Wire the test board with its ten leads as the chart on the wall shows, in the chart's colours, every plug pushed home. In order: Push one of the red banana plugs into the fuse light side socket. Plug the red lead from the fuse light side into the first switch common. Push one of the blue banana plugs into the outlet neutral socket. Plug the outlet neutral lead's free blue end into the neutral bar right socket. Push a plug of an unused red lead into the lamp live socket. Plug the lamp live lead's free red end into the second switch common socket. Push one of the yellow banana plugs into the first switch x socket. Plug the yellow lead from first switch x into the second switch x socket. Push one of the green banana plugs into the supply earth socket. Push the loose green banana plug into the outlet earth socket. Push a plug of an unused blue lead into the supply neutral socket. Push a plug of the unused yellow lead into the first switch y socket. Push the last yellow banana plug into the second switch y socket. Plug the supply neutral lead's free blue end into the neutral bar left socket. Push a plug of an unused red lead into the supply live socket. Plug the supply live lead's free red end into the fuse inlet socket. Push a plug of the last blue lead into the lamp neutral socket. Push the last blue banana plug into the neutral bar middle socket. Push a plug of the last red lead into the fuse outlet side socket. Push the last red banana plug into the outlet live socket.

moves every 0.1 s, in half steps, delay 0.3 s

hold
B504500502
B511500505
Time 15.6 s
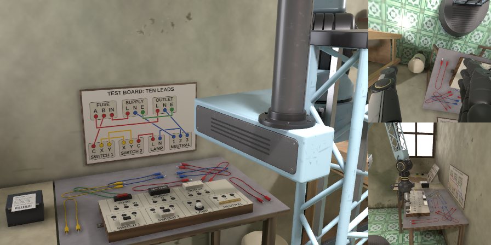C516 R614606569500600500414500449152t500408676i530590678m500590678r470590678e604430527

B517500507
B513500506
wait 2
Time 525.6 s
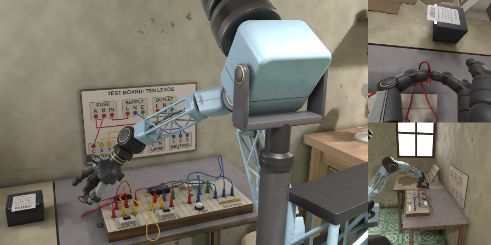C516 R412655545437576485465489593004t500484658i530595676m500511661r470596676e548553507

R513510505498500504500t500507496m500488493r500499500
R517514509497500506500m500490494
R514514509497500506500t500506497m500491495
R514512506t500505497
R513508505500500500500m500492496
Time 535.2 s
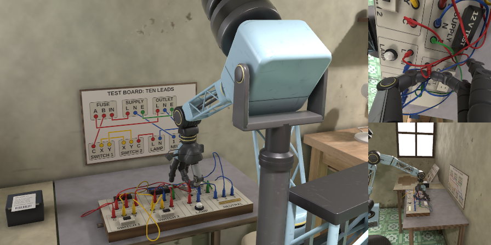C516 R508651566504600500449502586004t500484659i530596676m500512661r470595676e556537473

R507492504
R514496506
R518498508
R515498507
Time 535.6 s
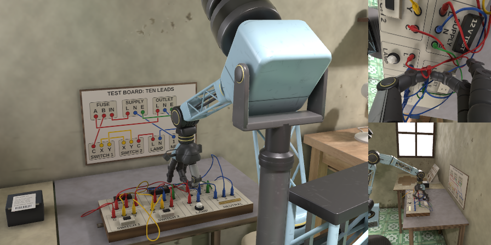C516 R506650564504600500449502586004t500484659i530596676m500512661r470595676e557537472

R510500504
hold
hold
hold
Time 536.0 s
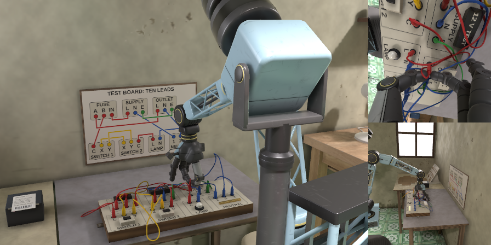C516 R509649566504600500449502586004t500484659i530596676m500512661r470595676e557537472

hold
hold
hold
hold
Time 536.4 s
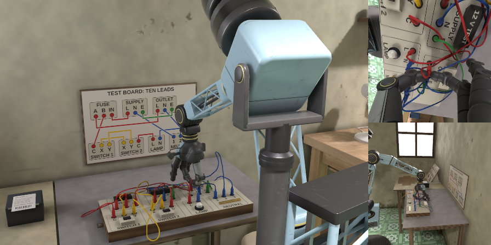C516 R510650566504600500449502586004t500484659i530596676m500512661r470595676e557537472

hold
hold
R500502500499500501500
R499506499
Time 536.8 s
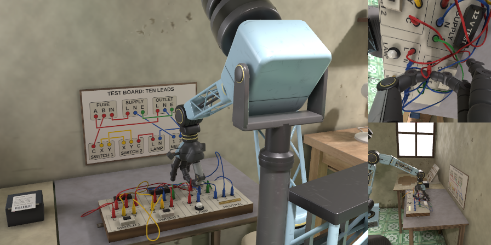C516 R510650566504600500449502586004t500484659i530596676m500512661r470595676e557537472

R500508500499500501500
R499508499499500501500
R501508499
R501510499
R500508500
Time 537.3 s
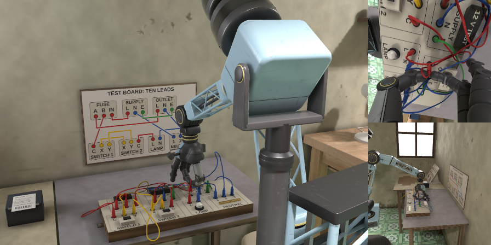C516 R509651566503600499449503586004t500484659i530596676m500512661r470595676e557537473

R500506500
R500504500
hold
hold
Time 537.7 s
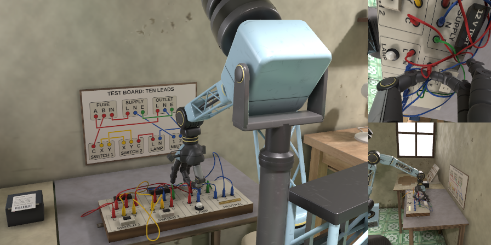C516 R510652565503600499449503586004t500484659i530596676m500512661r470595676e557537473

R500506500
R500510500
R500514500
R500516500
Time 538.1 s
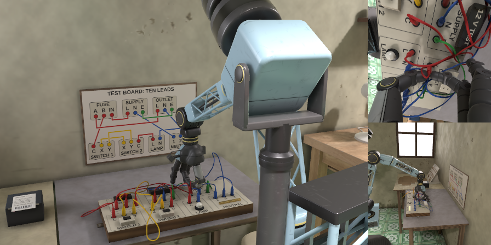C516 R510652565503600499449503586004t500484659i530596676m500512661r470595676e557537473

R500514500
R500516500
R500518500
R500520500
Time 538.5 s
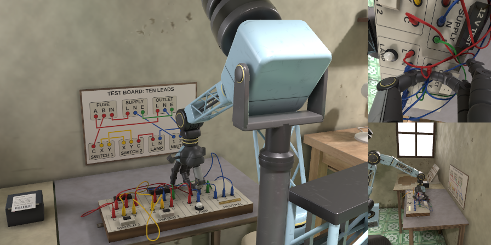C516 R510654565503600499449503586004t500484659i530596676m500512661r470595676e557537474

hold
hold
hold
hold
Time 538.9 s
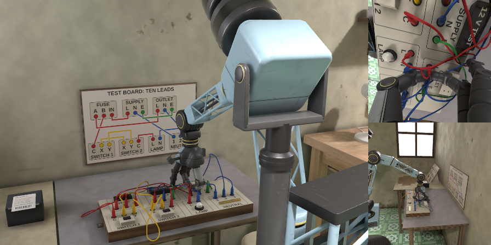C516 R509655565503600499449503586004t500484659i530596676m500512661r470595676e557537475

hold
hold
hold
R500514500
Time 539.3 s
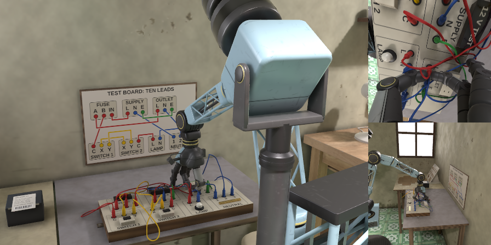C516 R509655565503600499449503586004t500484659i530596676m500512661r470595676e557537475

hold
R500516500
R501518499
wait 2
R500514500
R500510500
R500504500
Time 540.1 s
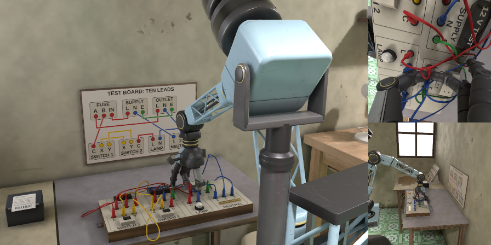C516 R510656565503600499449502586004t500484658i530596676m500512661r470595676e557537475

R500500500
R500494500
R500490500
R500486500
R500484500
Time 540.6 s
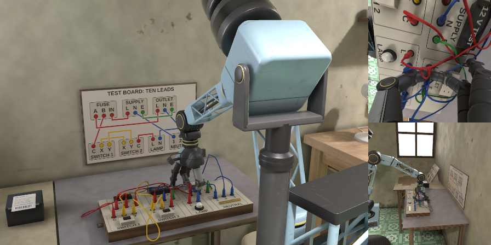C516 R510655566503600498449503586004t500484659i530596676m500512661r470595676e557538475

R499482499
R500484500
R500484500
R500488500
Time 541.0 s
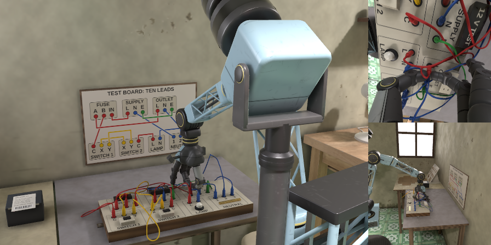C516 R510653565503600499449503586004t500484659i530596676m500511662r470595676e557537474

R501488499
R501488499
R500492500
hold
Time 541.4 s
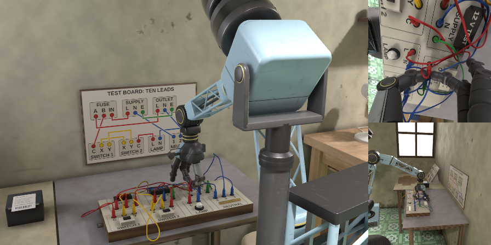C516 R509650565503600499449503586004t500484659i530596676m500511662r470595676e557537472

R500500500
hold
hold
hold
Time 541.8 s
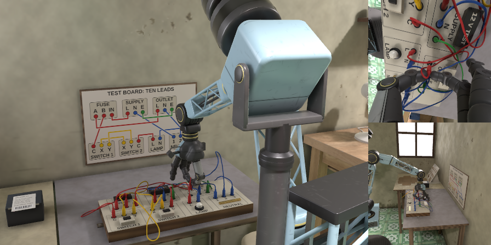C516 R509649565503600499449503586004t500484659i530596676m500511662r470595676e557537472

hold
R500502506
R501506510
R501508513
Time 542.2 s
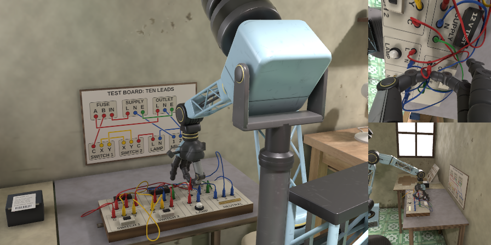C516 R510649565503600499449503586004t500484659i530596676m500511662r470595676e557537472

R503510511499500501500
R501510507
R500512503
R500510500
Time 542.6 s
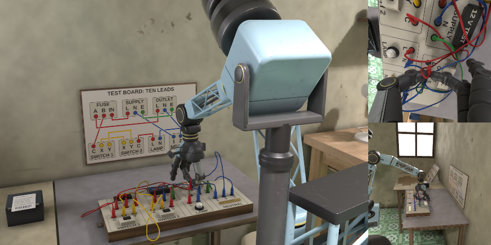C516 R510650567503600498449503586004t500484659i530596676m500511662r470595676e557537474

R500508500
hold
hold
R499502499
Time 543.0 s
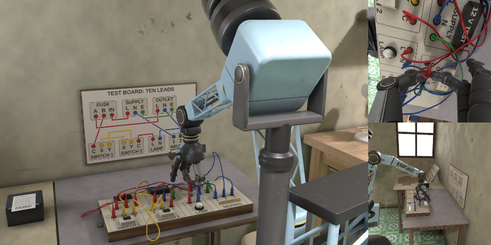C516 R510652568502600498449503586004t500484659i530596676m500511661r470595676e557538475

R496500496
R490500490
R488500484
R486500483
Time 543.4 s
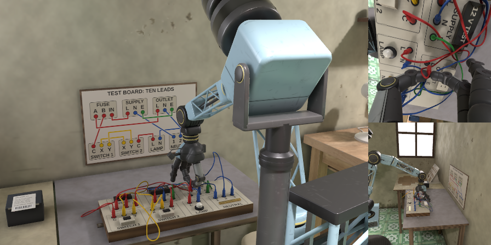C516 R509652568502600498449503586004t500484659i530596676m500511661r470595676e557538475

R485498484
R488498487
R490496490
R499494496
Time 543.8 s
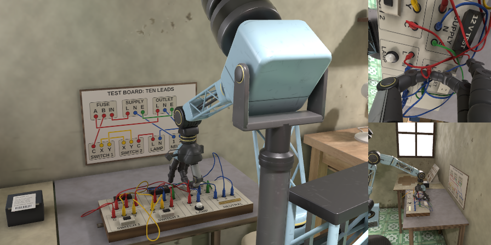C516 R507651565502600498449503586004t500484659i530596676m500511662r470595676e556537474

R506492503
R514494509
R518498510
R518500510
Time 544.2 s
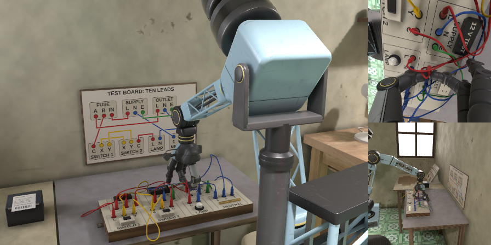C516 R506651563502600498449503586004t500484659i530596676m500511662r470595676e556537472

R515500507
R510500504
R504500502
hold
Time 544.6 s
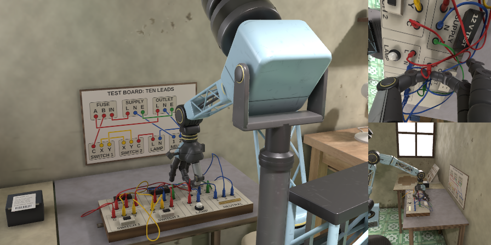C516 R509650565502600498449503586004t500484659i530596676m500511662r470595676e557537473

hold
hold
hold
hold
